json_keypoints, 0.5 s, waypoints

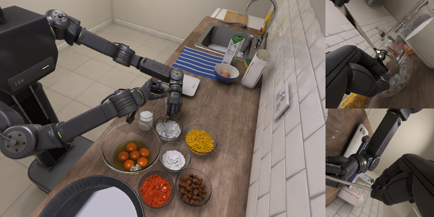R 623 156 191, 73 61 -31, -65 76 -3, 0, tips 12 33 104, 17 42 105, 5 44 105, -9 36 47, -18 35 43. L 657 180 47, 22 -58 -79, -26 74 -61, 0, tips 13 -33 104, 21 -45 106, 5 -46 105, -9 -36 47, -18 -35 43. Camera 798 -341 664, -22 65 -73, 90 42 10
{"right": {"points": [536.0, 82.8, 228.1, 630.0, 148.5, 191.5, 617.0, 163.7, 190.8], "thumb": [12.2, 33.3, 104.3], "index": [16.9, 42.0, 104.9], "middle": [5.3, 44.1, 104.9], "ring": [-8.7, 36.4, 47.2], "little": [-18.3, 35.1, 42.7]}, "left": {"points": [631.5, 249.5, 141.7, 654.7, 188.1, 40.7, 660.1, 172.9, 53.2], "thumb": [13.1, -32.8, 104.4], "index": [20.6, -45.4, 105.7], "middle": [5.0, -46.2, 104.9], "ring": [-8.6, -36.0, 47.1], "little": [-18.2, -34.9, 42.9]}}

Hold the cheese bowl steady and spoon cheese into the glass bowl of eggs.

{"right": {"points": [501.9, 124.8, 178.2, 605.3, 178.2, 147.3, 593.9, 189.5, 135.3], "thumb": [17.3, 51.4, 96.5], "index": [16.4, 29.5, 98.8], "middle": [4.8, 38.6, 102.1], "ring": [-9.0, 35.8, 47.0], "little": [-18.0, 35.1, 42.6]}, "left": {"points": [631.3, 249.7, 141.5, 654.6, 188.1, 40.7, 659.8, 173.2, 53.0], "thumb": [13.5, -41.7, 101.4], "index": [18.5, -37.6, 102.7], "middle": [4.5, -41.5, 103.3], "ring": [-8.9, -35.4, 46.8], "little": [-17.8, -34.9, 42.8]}}
